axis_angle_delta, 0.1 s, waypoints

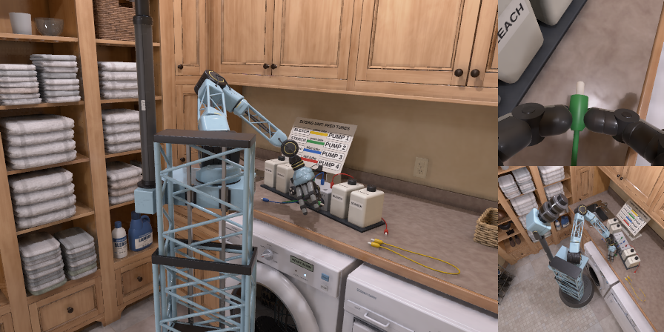R 454 -364 1057, -18 -51 -84, -95 30 3, 10, tips 0 -20 157, 30 94 177, 0 13 160, -30 96 176. Base. Camera -1172 -322 1669, 95 16 -27, 18 -98 2

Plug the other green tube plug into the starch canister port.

position: -1.8 -1.5 2.3; rotation: 0.96 -0.27 -0.04 0.8; gripper: 0.0; thumb: 0.0 1.5 -0.8; index: 0.0 -0.1 0.0; middle: 0.0 -2.3 -1.5; ring: 0.0 -0.1 0.1
base: 0.0 0.0 0.0
